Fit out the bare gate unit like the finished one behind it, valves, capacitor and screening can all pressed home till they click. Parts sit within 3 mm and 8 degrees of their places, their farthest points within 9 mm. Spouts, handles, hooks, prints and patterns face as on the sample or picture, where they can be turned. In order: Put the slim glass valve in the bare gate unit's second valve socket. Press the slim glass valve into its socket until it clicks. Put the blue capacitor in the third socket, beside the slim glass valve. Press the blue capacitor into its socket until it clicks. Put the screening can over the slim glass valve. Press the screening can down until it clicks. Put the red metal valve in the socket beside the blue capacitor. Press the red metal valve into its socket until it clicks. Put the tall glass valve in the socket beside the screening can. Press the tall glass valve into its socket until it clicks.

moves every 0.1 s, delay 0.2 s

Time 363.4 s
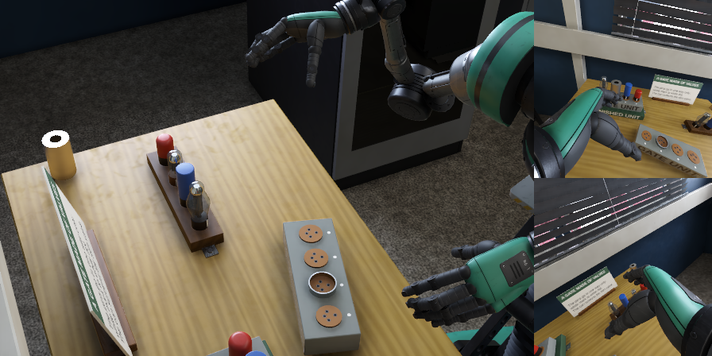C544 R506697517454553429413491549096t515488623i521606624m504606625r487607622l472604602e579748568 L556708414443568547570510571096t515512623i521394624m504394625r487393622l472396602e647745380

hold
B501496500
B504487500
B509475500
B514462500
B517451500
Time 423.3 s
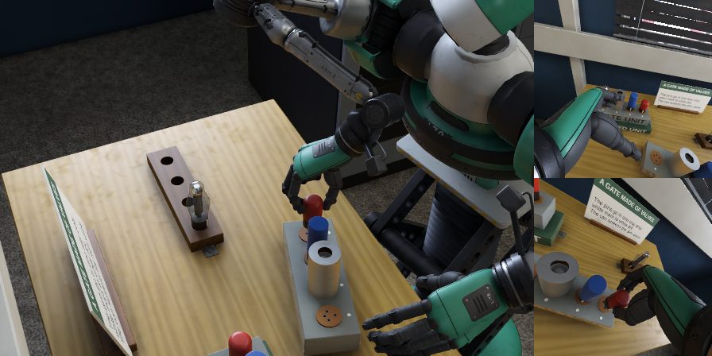C544 R521742479501600501400501501027t515525625i524567625m506566625r490543556l478542551e492672541 L541708400443568547570510571096t515512623i521394624m504394625r487393622l472396602e632748413

hold
hold
hold
hold
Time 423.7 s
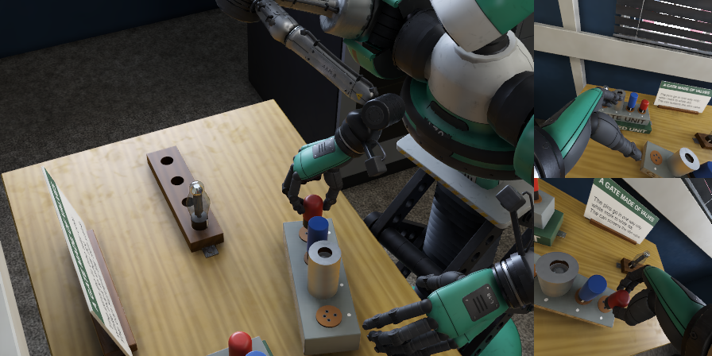C544 R521742480501600501400501501027t515525625i524567625m506566625r490543556l478542551e492670541 L541708400443568547570510571096t515512623i521394624m504394625r487393622l472396602e632748413

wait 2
R500501500499500500500
R500502500498500500500
R500503501
R500503501499500500500t502518495i498490497m500493498
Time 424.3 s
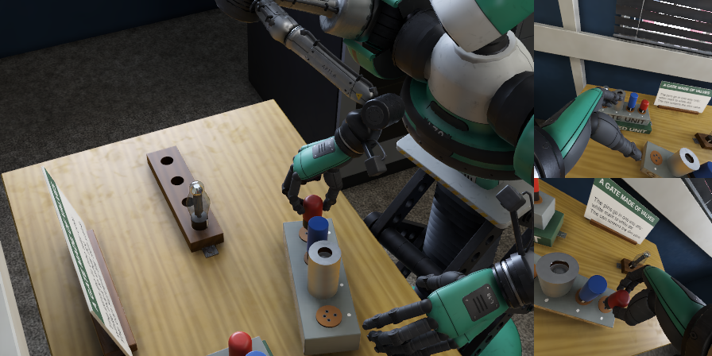C544 R520743479501600499400501501027t515525625i524567625m506566625r490543556l478542551e492670542 L541708400443568547570510571096t515512623i521394624m504394625r487393622l472396602e632748413

R500503501
R500503500
R500504500
R500505500
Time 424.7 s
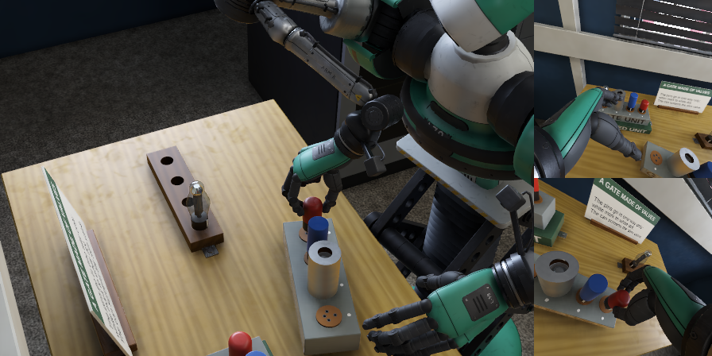C544 R520744480501600498400501501027t515525624i523567625m506566625r490543556l478542551e492671542 L541708400443568547570510571096t515512623i521394624m504394625r487393622l472396602e632748413

R500507500
R500508500
R500508500
R500507500
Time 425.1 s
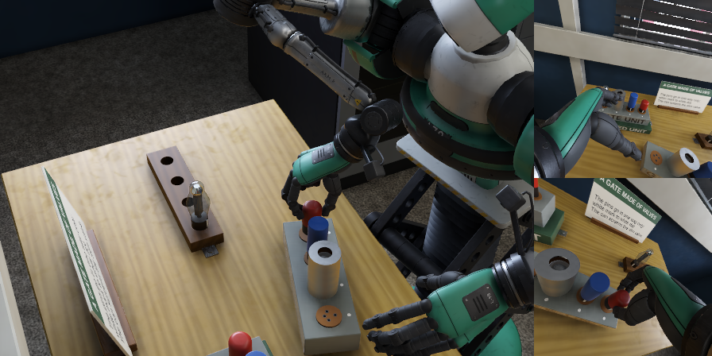C544 R520747479501600498400501501027t515525624i523567625m506566625r490543556l478542551e491672541 L541708400443568547570510571096t515512623i521394624m504394625r487393622l472396602e632748413

hold
hold
hold
Rt501509498i500495499m500496499
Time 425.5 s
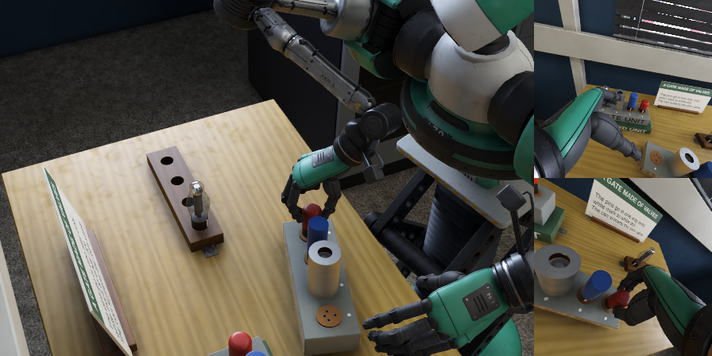C544 R520748479501600498400501501027t515524624i523567625m506566625r490543556l478542551e491673540 L541708400443568547570510571096t515512623i521394624m504394625r487393622l472396602e632748413

R500501501t500501500i500499500m500499500
R500500501t500499500i500501500m500501500
R501499500t500499500i500502500m500502500
R501497500t500499500i500502500m500503500
R500494500t500498500i500503500m500503500
R500488500t500496500i500505500m500506500r500498504l500499503
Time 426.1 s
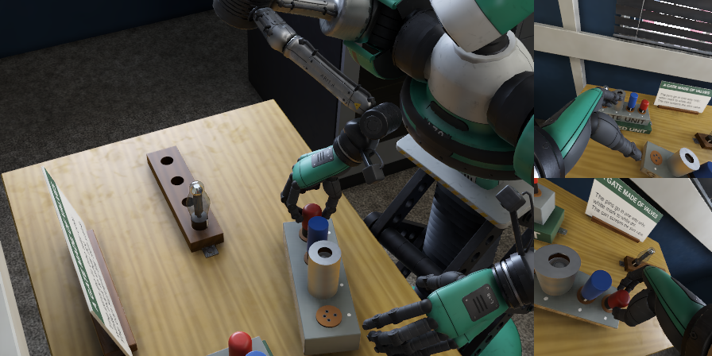C544 R521747479501600498400501501032t515522624i523569625m506569625r490543556l478542551e491673540 L541708400443568547570510571096t515512623i521394624m504394625r487393622l472396602e632748413

R501483500501500500500t500504500i500497500m501497500r500497510l501497509
R501483499502500500500t500511500i500490500m501490500e505486502
R500486499t500513500i500488500m500488500e507485501
R500491500501500500500t500507500i500494500m500495500e507486501
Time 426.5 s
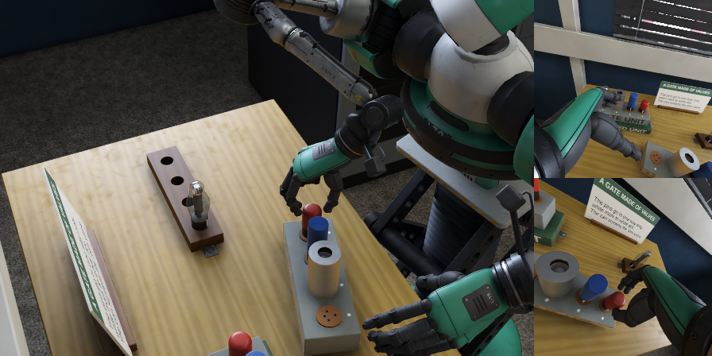C544 R521743479501600499400501501033t515522625i523570626m506570625r490540562l479539556e492671542 L541708400443568547570510571096t515512623i521394624m504394625r487393622l472396602e632748413

R500496500t501506498i500497499m500498499l500500499e505489501
Rt500501500i500497500m500498500l500501500
R500500500i500499500m500499500l500501500
Rt500505499i500497499m500497499r500500499l500500499
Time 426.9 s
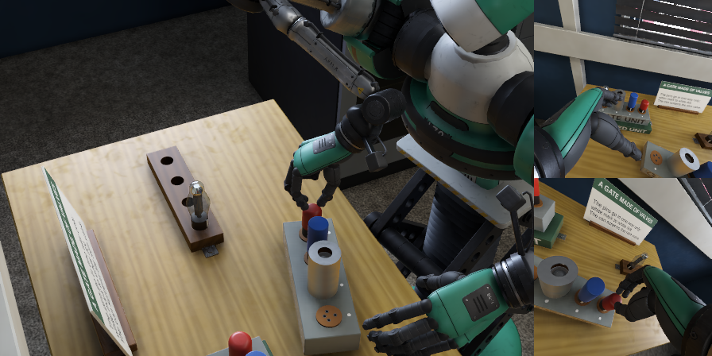C544 R520740479501600501400501501011t515534624i523560625m507561625r490540566l479539559e494665542 L541708400443568547570510571096t515512623i521394624m504394625r487393622l472396602e632747413

Rt500501500i500498500m500498500r500500501l500499500
Rt500502500i500499500m500499500
Rt501507498i499497499m500497499r500501499l500500499
R500501500t500501500i500499500m500499500r500501500l500500501
R500504500t500505498i500497499m500497499r500500499l500501499
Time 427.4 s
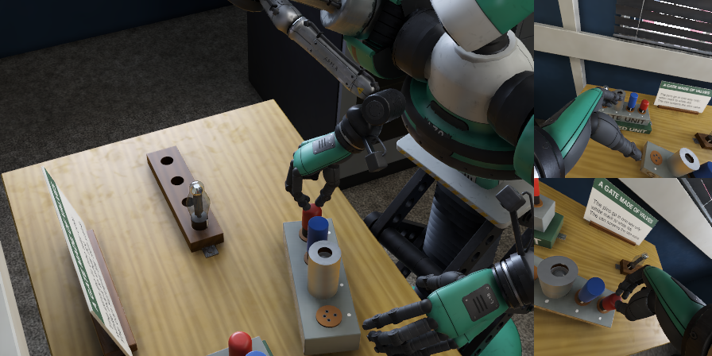C544 R520740479501600501400501501007t515536624i523558625m506559625r490540566l479539559e494665542 L541708400443568547570510571096t515512623i521394624m504394625r487393622l472396602e632748413

R500507501t499497501i501501501m500500501r500500501l500500501
R501507501t500502500i500499500m500499500r500499500
R501507500t501507498i499498499m499497499r500500497l501500498
R501508500t500498501i500502501m500501501r500500501l501500500
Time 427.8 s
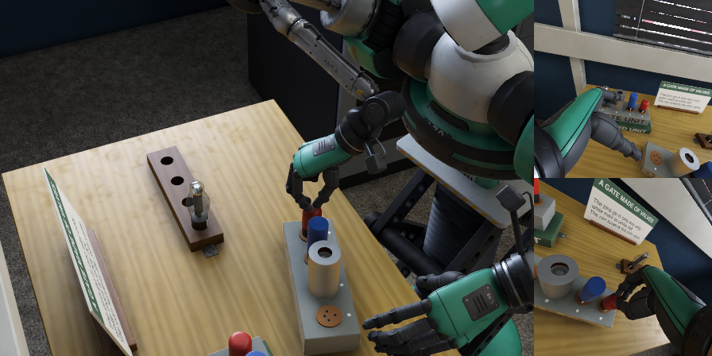C544 R520741479501600500400501501002t515539623i523555625m506556625r490540566l478539559e494666541 L541708400443568547570510571096t515512623i521394624m504394625r487393622l472396602e632748413

R501510501t500495501i501503501m500502501r500500501
R501511501t499493502
R501512501t499492503i501504502l500500501
Rt499491503i501504502m500504502
